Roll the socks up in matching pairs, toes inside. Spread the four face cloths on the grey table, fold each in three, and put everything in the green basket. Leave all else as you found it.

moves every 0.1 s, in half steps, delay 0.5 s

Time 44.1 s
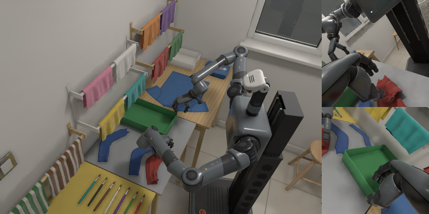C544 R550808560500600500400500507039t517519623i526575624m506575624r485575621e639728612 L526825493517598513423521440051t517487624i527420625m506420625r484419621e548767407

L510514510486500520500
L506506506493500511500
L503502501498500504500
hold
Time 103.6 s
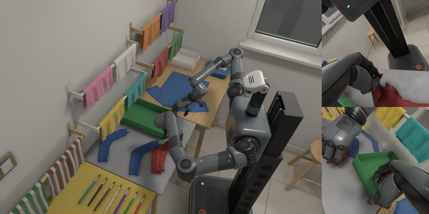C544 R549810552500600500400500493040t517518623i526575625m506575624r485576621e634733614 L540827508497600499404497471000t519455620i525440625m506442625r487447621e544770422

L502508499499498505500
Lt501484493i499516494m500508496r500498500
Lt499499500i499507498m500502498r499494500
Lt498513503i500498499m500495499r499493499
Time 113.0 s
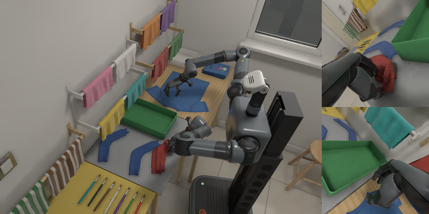C544 R537801591500600500400500503040t517518623i526575625m506575624r485576621e643729611 L540836508481598489584522550040t517481623i526425625m506425625r485425621e541757449

L496496505504498495500t500500499e499482498
L496488500506500490500e499472491
L495480499507500489500
L494472497507500489500
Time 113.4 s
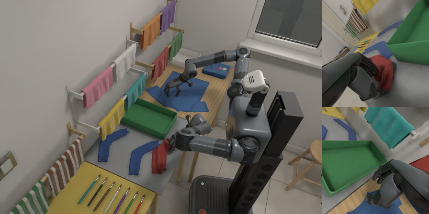C544 R537801591500600500400500503040t517518623i526575625m506575624r485576621e643729611 L540836511482598489583521552040t517482624i526425625m506425625r485425621e542754454

L493468492507500489500
L494468490506500490500
L496478493503500494500
hold
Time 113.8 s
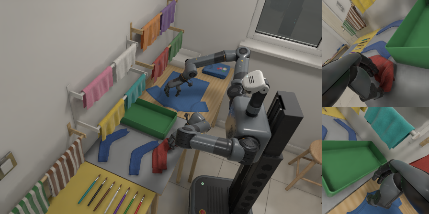C544 R537801591500600500400500503040t517518623i526575625m506575624r485576621e643729611 L539833512487599493584515553040t517481623i526425625m506425625r485425621e542750452

hold
hold
L493502504500508500500t500504500i500497500m500497500r500497500
L488504507500514500500t500503500
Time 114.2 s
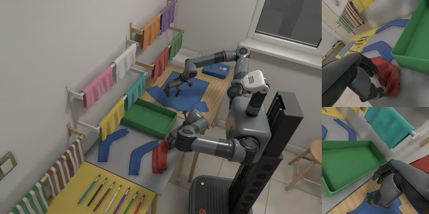C544 R537801591500600500400500503040t517518623i526575625m506575624r485576621e643729611 L538827510495600497584506553040t517481623i526425625m506425625r485425621e541746445

L488504507502516499500t500507500i501494500m500494500r499494500
L490506506501516497500t500502500i500498500m500498500r500498500
L491508505499518498500t500507500i501493500m500493500r499493500
L493510504502516499500t500502500i500498500m500498500r500498500
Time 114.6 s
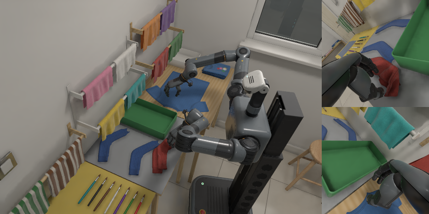C544 R537801591500600500400500503040t517518623i526575625m506575624r485576621e643729611 L537827511495600497586506550043t517483623i526424625m506424625r485424621e541746445

L497512502502510499500t500505500i500495500m500495500r500495500
L497516499501504497500t500502500i500499500m500499500r500499500
L498520501t500503500i500497500m500497500r500497500e499504503
L498522501503500498500
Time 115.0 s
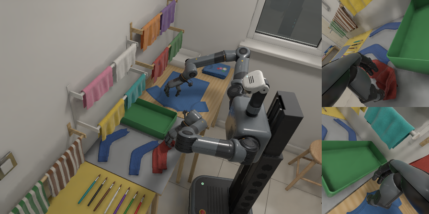C544 R537801591500600500400500503040t517518623i526575625m506575624r485576621e643729611 L535829512496600497591505540051t517487623i527420625m506419625r484419621e541746443

L498522501502500496500t500502500i500498500m500498500r500498500
L499522498r500498500
L500516500501500497500i500499500m500499500
L499510503t500502500i500498500m500498500r500498500
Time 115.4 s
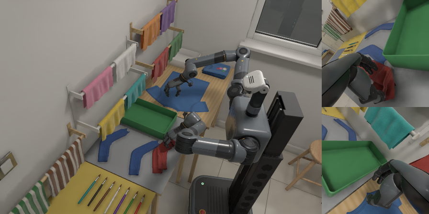C544 R537801591500600500400500503040t517518623i526575625m506575624r485576621e643729611 L534832512497600498593503536059t517491623i527416625m506416625r484416621e541747442

L500506504502494499500t500503500i500497500m500497500r500498500
L502504503502486499500t500502500
L501504506500482500500t500504500i500495500m500494500r500497500
L501506509499482498500t500502500m500496500r500498500
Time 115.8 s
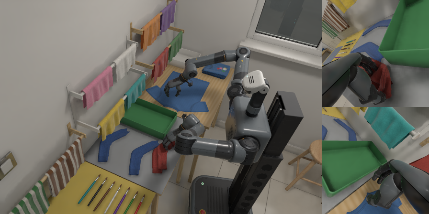C544 R537801591500600500400500503040t517518623i526575625m506575624r485576621e643729611 L534837513499600500593501536062t517493623i527414625m506414625r484413621e541749442

L502504508499484498500t500505500i501493500m500493500r500496500
L502504508500484500500t500502501i500496500m500496501r500498500
L501504509502484499500t500504501i501495500m500495501r500497500
L500504507501484497500t501502500i500496499m500496500r500497500
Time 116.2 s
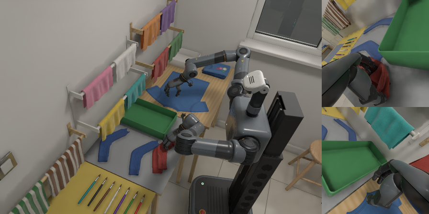C544 R537801591500600500400500503040t517518623i526575625m506575624r485576621e643729611 L534837514499600500590501544067t516495623i527411625m506411624r484411621e541751445

L499504505501484497500e500504516
L497504506502484499500t500502499i500497499m500497500r500497500
L495504507500484500500t500502500i500498500
L497504506499484498500t500503500i500498500m500498501r500498500
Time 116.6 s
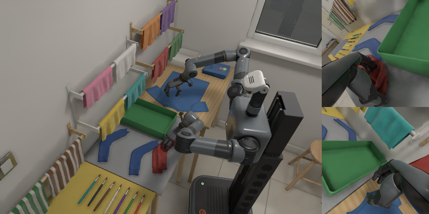C544 R537801591500600500400500503040t517518623i526575625m506575624r485576621e643729611 L535837516499600500583501556079t516500624i528405625m506404625r483407621e541753448

L499502505501484497500i500499501
L499502503502486499500t500497500i500504501m500503501r500502500
L498500501t500496501m500502501r500505500
L500496500t500487501i499509501m500505500
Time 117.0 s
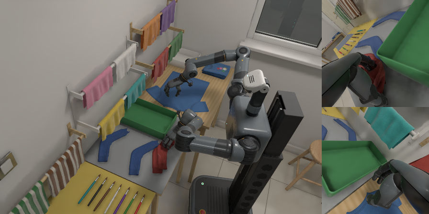C544 R537801591500600500400500503040t517518623i526575625m506575624r485576621e643728611 L534837517499600499576502565084t517502623i528401624m506401624r483404621e542754452

L502490499502502499500t500496500i500503500
L503482498502504499500i500503500m500506500r500505500
L503474498500504500500t500500499i500502499m500505500
L503470498500504500500t500498500i499506500m500507500r500505500
